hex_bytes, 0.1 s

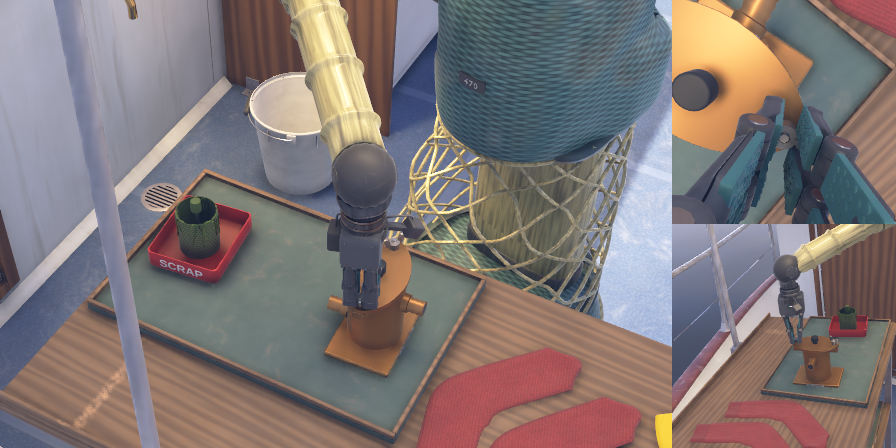R 53 1243 1091, 1 100 -1, -16 -1 -99, 13. Camera 2259, 1 71 70, 100 -1 0

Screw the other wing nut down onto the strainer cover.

8008008007F4802A97FFF
